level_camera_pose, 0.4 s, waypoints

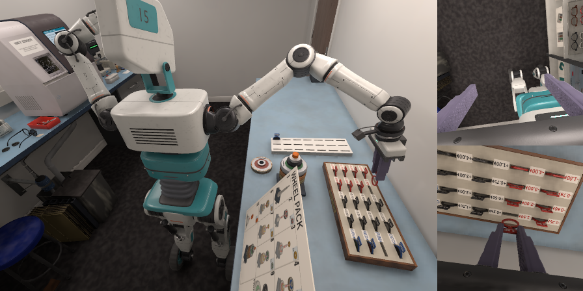R 505 578 489, 18 98 -4, 18 0 98, 25. L -349 267 990, 0 100 0, 98 0 -20, 128. Base. Camera 700, -7 62 78, 99 11 0
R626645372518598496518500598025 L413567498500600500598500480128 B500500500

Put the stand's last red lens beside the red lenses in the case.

R627651372519598496521500598000 L412567498
